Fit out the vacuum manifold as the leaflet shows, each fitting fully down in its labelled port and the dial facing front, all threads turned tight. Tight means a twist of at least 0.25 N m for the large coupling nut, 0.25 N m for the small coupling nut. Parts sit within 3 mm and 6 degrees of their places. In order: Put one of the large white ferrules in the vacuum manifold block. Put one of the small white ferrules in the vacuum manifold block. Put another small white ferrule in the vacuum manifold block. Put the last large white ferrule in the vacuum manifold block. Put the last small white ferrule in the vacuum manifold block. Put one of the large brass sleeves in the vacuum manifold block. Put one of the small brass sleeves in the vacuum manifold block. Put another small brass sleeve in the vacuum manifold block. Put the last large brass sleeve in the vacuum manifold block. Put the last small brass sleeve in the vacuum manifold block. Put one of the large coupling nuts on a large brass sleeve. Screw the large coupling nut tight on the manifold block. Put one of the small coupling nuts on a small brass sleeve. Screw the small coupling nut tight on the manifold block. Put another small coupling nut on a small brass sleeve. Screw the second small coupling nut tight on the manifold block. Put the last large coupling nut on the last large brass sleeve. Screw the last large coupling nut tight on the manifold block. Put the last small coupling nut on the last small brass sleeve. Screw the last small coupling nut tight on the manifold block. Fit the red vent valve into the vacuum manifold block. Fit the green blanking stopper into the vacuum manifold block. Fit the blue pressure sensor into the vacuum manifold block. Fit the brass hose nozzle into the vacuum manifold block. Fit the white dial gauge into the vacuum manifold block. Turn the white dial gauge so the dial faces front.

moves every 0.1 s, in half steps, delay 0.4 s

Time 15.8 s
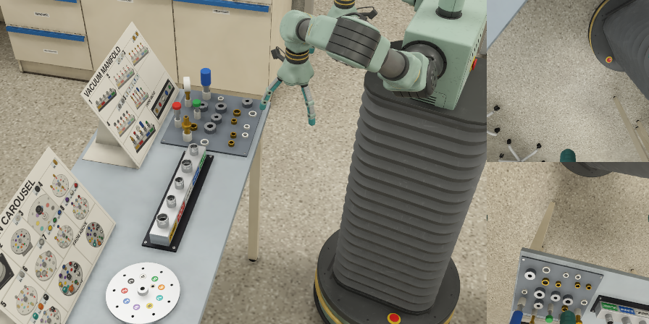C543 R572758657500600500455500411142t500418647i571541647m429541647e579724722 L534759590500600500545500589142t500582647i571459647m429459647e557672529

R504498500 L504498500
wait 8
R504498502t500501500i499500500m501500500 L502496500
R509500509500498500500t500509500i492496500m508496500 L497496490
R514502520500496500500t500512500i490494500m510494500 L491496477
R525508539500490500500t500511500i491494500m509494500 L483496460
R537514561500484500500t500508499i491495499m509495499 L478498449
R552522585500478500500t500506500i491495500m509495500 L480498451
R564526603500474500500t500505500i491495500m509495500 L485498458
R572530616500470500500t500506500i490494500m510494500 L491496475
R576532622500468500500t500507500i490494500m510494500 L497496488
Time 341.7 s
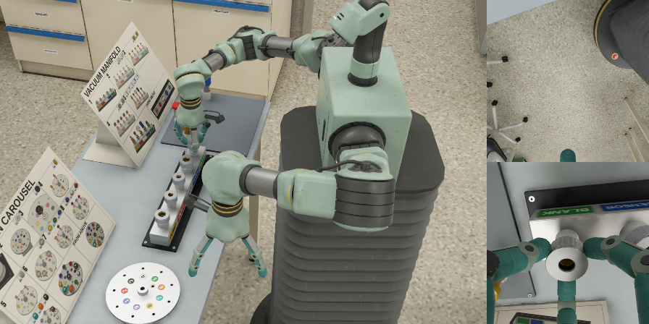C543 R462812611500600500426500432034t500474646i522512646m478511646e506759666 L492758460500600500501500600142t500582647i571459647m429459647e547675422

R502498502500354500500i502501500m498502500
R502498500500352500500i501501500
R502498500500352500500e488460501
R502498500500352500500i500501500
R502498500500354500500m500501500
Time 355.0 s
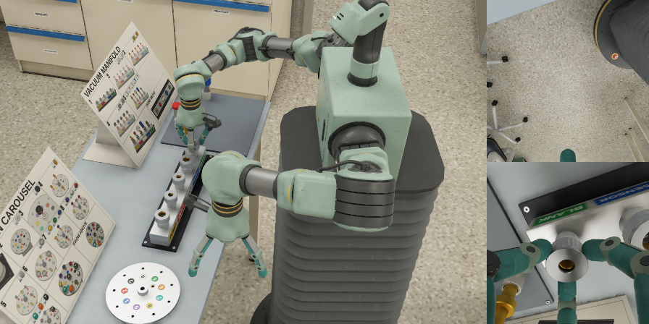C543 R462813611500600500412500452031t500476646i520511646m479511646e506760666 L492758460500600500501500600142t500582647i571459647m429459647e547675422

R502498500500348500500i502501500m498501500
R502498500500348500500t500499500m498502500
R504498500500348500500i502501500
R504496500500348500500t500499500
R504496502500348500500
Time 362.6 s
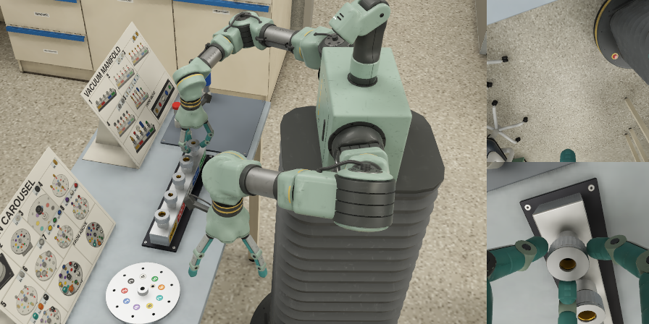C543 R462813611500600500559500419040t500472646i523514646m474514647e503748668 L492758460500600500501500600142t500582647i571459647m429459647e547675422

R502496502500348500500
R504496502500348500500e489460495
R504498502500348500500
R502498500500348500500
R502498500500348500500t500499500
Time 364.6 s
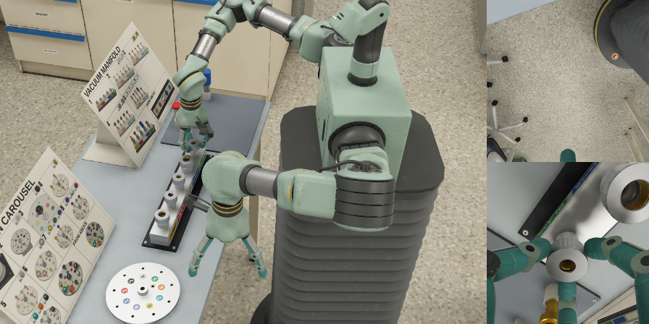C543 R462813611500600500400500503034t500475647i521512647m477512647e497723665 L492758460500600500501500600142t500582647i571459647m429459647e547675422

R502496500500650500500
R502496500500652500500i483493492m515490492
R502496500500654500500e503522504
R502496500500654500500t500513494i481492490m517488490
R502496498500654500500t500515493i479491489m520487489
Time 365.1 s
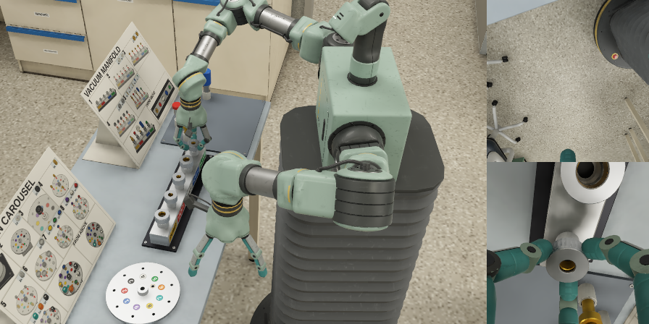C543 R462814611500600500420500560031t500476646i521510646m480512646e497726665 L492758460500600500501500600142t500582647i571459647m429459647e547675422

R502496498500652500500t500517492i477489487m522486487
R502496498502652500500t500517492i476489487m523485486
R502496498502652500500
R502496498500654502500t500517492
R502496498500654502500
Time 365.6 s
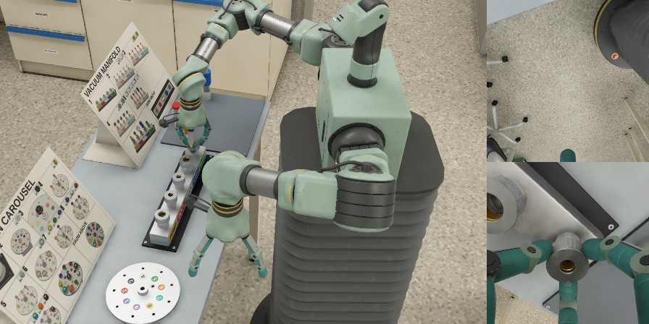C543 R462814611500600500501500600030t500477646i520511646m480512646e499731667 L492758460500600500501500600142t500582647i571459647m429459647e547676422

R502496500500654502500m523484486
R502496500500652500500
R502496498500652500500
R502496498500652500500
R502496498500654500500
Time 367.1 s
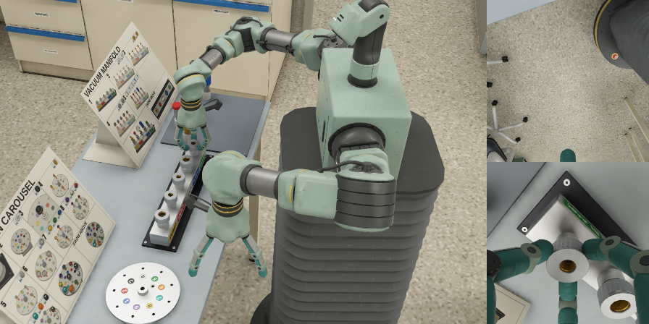C543 R462814611500600500491500400030t500477645i520511646m480512646e504752668 L492758460500600500501500600142t500582647i571459647m429459647e547676422

R502496500500562502500
Rt500515493i478491489m520486488
Rt500513495i481493491m517488490
Rt500512495i482494492m516489491
hold
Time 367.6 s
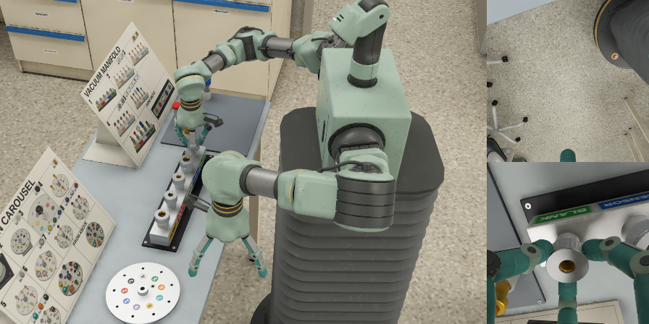C543 R462814611500600500417500444030t500477645i520511646m480511646e506759667 L492758460500600500501500600142t500582647i571459647m429459647e547676422

Rt500509496i486495494m513491493
Rt500503499i495498498m505497498
R502496500500490500500t500499500i501500500m499500500
R502496500500454500500t500498500i502501500m498501500
R502496500500410500500t500497500i503502500m498502500
R502498502500378500500m498502500
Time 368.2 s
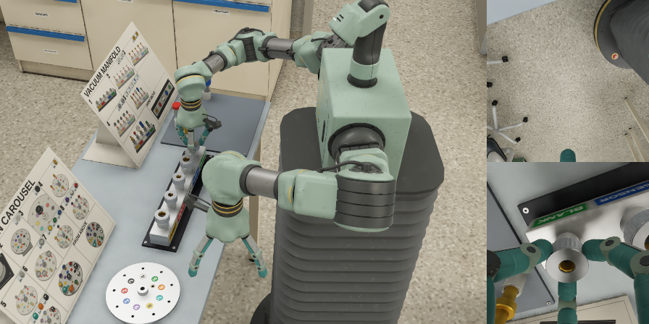C543 R462814611500600500411500453031t500476646i520511646m479511646e506760666 L492758460500600500501500600142t500582647i571459647m429459647e547676422

R502498502500360500500
R502498500500356500500i502501500m498501500
R502498500502354500500t500499500
R502498500502352500500i502501500m499501500
R502498500500352500500
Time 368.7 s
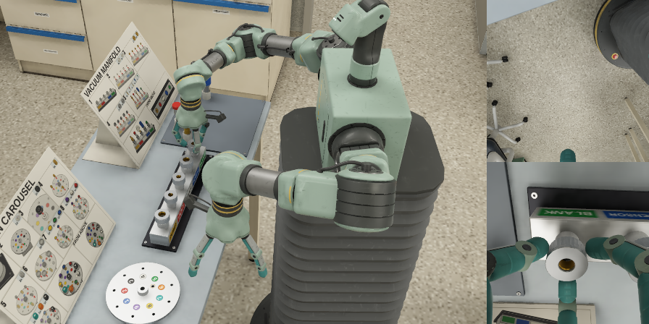C543 R462814611500600500442500419038t500472646i523513646m476513647e505757667 L492758460500600500501500600142t500582647i571459647m429459647e547676422

R502496500500352500500t500499501
R502496502500352500500
R502498502500352500500
R504498500500352500500t500504500i497498501m504498500
R504498500500352500500t500506500i492496501
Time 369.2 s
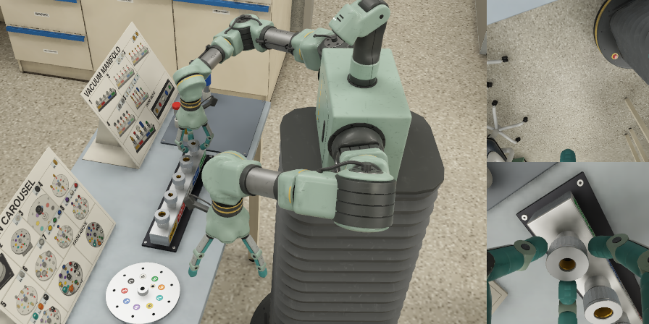C543 R462814611500600500537500407042t500471646i525515646m474515647e503750668 L492758460500600500501500600142t500582647i571459647m429459647e547676422

R502496500500360500500t500506500i496498500m504498500
R502496500500398500500t500506500i495497500m504497500
R502496500500440500500t500501499i500499499m504497500
R502498500t500508496i489492495m509495496
Rt500514494i482488491m516492492
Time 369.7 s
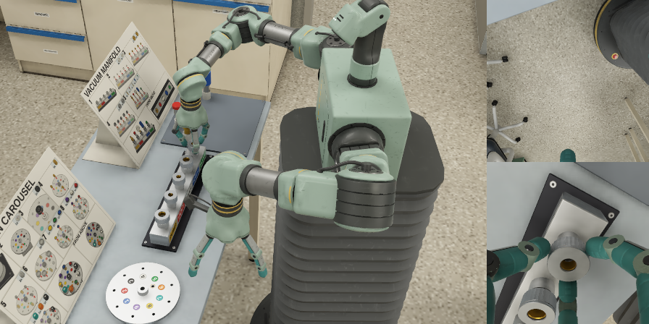C543 R462814611500600500598500482035t500475647i522513647m477513647e502743669 L492758460500600500501500600142t500582647i571459647m429459647e547676422

Rt500515494i482488491
Ri482488491m516492492
hold
hold
R502496500500532500500i483489491
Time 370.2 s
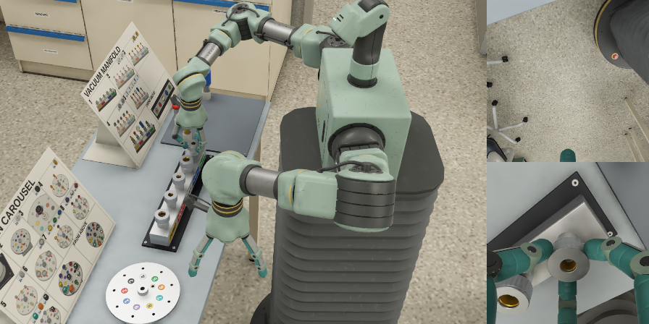C543 R462814611500600500598500517031t500477646i520513647m480512646e501741668 L492758460500600500501500600142t500582647i571459647m429459647e547676422

R502496500500564500500
R502496500500590500500
R502496500500600500500
R502496500500602500500
R502498500500602500500
R502496500500598500500
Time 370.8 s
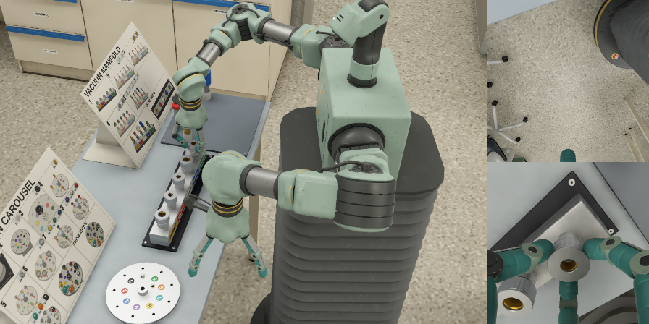C543 R462814611500600500599500510031t500477646i521512647m480512646e501741668 L492758460500600500501500600142t500582647i571459647m429459647e547676422

R502496500500592500500t500513495i481491491m514490493e502516498
R504496500500586502500
R504498500500584502500
R502498500500582500500
R502498500500582500500
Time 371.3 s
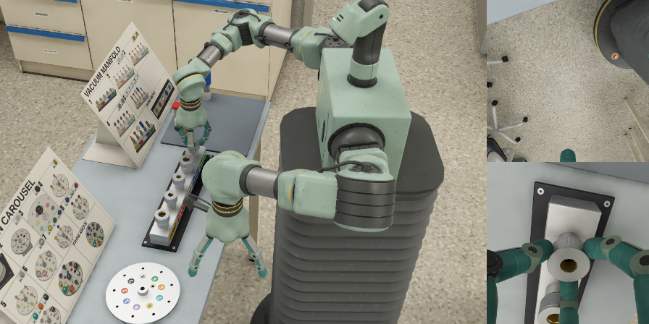C543 R462814611500600500581500441031t500477646i521512647m481513646e503746668 L492758460500600500501500600142t500582647i571459647m429459647e547676422

R502496500500582500500t500515494i479490490m515489491
R502498500500584500500t500516493i477490489m517487490
R502498500500584500500t500518492i474490487m518485489
R502496500500584500500
R502496498500584500500i474492487m517484489
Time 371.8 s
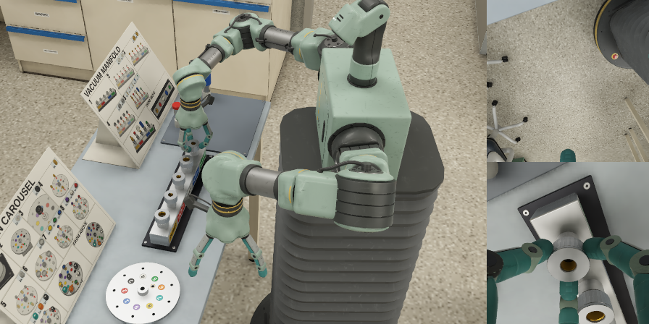C543 R462814611500600500535500406030t500477647i521511647m481513646e503749668 L492758460500600500501500600142t500582647i571459647m429459647e547676422

R502498498500580502500i474493488m516483489
R502496498500566502500t500517492i474495488m515482489
R502496498500550502500i473497488m514481489
R502496498500538500500t501517492i473498488m513479489
R502498500500490500500
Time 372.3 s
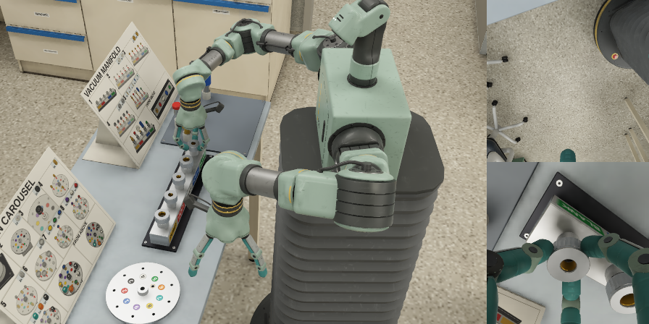C543 R462814612500600500485500401030t500477646i522509647m482514646e504754668 L492758460500600500501500600142t500582647i571459647m429459647e547676422

Ri472500488m512478490
hold
Rt501517492m513478489
hold
Rt500509496i485498494m509488494
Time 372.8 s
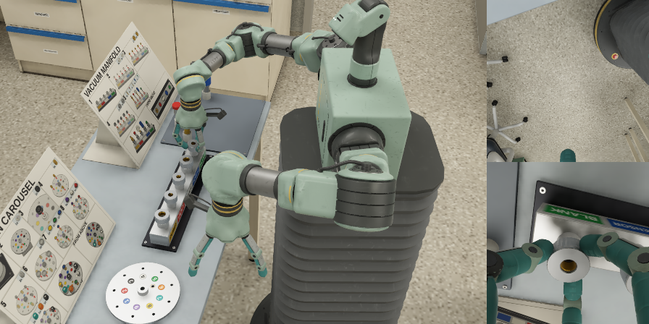C543 R462814612500600500451500413030t500477646i522507646m483515646e505756667 L492758460500600500501500600142t500582647i571459647m429459647e547676422

Rt500501500i499499500m501499500
Rt500499500i502500500m499501500
Rt500498500i502501500m498501500
R502498500t500497500i502502500m497502500
R502498500500500500500t500494500i504504500m494502500
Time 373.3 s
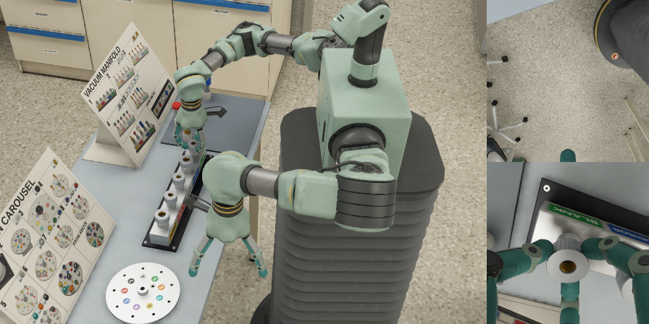C543 R462814611500600500460500408030t500477646i520510646m481514646e505755667 L492758460500600500501500600142t500582647i571459647m429459647e547676422

Ri504505499m495501500
Ri503504500
Ri501502500m498499500
hold
hold
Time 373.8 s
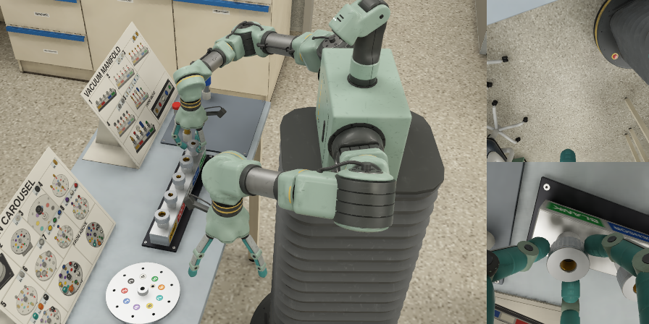C543 R462814612500600500459500409039t500472647i525512647m478516646e505755667 L492758460500600500501500600142t500582647i571459647m429459647e547676422

Rm499500500
R502490500
R502476500
R501458504500494500500t500502499i498499499m502499499
R498444514500482500500t500508497i490495497m509495497
R492442531500470500500t500502500i498499500m501499500
R484448552500462500500t500507498i491495497m508495497
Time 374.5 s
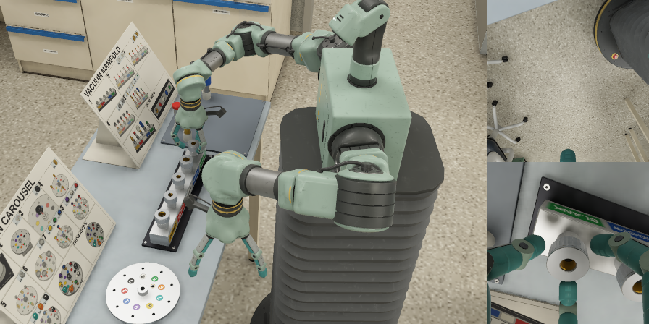C543 R462814611500600500459500409046t500469647i527515647m473516646e505755667 L492758460500600500501500600142t500582647i571459647m429459647e547676422

R478458568500456500500t500498502i502501502m498501502
R472470579500454500500t500503499i496498499m504498499
R469480585500452500500t500497501i504503502m496502502
R469488587500452500500i503502501
R469490587500452500500
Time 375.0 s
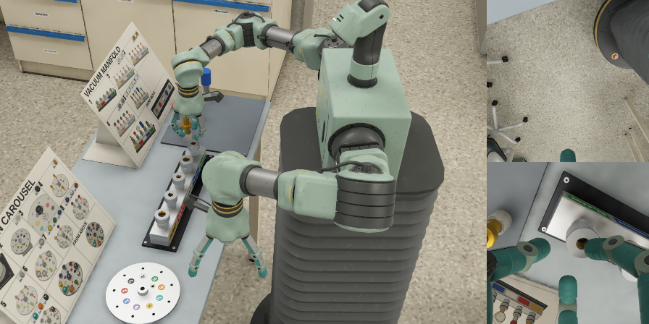C543 R460804616500600501474500403032t500475645i520512645m479512644e505749670 L492758460500600500501500600142t500582647i571459647m429459647e547676422

R469494587500454500500
R469496587500454500500
R469498587500452502500
R469500587500452502500
R469502587500452502500
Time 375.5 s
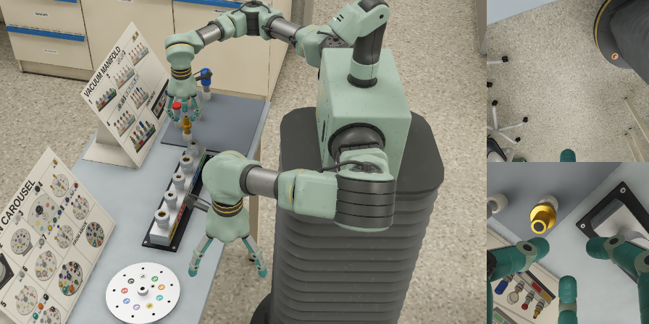C543 R454801633500600500507500400038t500473646i523514646m476514646e510742675 L492758460500600500501500600142t500582647i571459647m429459647e547676422

R472506577500458500500
R480510562500466500500
R487510541502476500500
R493506523
hold
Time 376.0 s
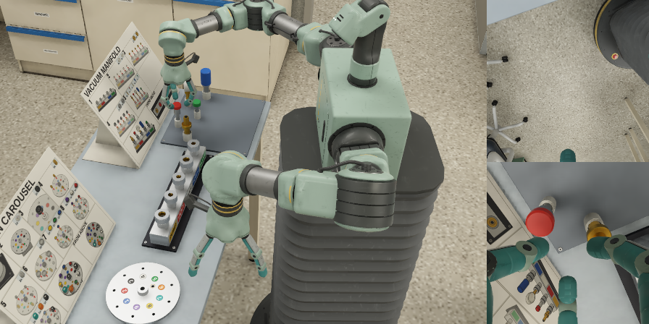C543 R448802650500600500538500407039t500473646i524514647m476514646e513739678 L492758460500600500501500600142t500582647i571459647m429459647e547676422

hold
hold
hold
R504514499
R508528499
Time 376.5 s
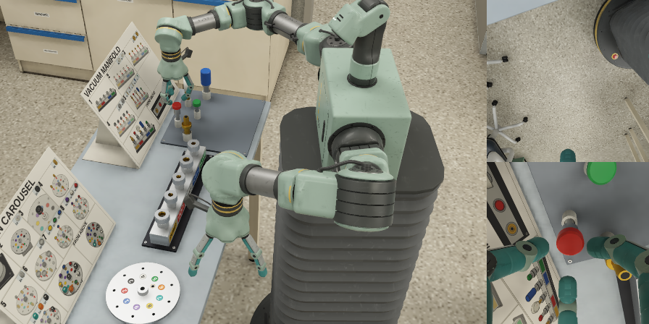C543 R445803657500600500550500413039t500473646i524514647m476514646e513738678 L492758460500600500501500600142t500582647i571459647m429459647e547676422

R508538499498502500500
R506538499t500503500i497498500m503498500
R504530499t500504500i496497500m504498500
R504522499
R504512499t500504500i496498500m504498500
Rt500501500i498499499m502499499
